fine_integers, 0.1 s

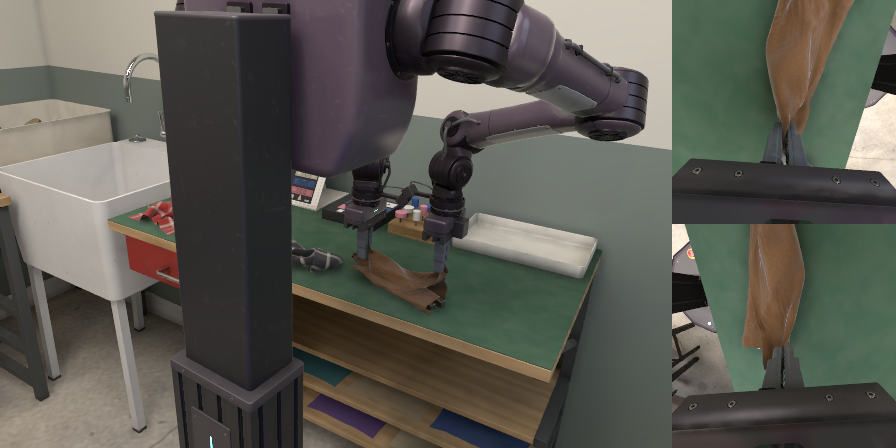R 393 -81 897, 0 0 -100, 100 5 0, 2. L 389 104 876, 0 0 -100, -100 -5 0, 4. Base. Camera -565 -488 1404, 76 53 -38, 58 -81 2
39267,-8102,89706,-21656,-22696,9,189,38946,10396,87591,-22777,21610,14,437,0,0,0

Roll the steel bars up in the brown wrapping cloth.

39356,-8000,89038,-21664,-22694,-21,107,39003,10735,86386,-22770,21611,-7,403,-7,-19,2
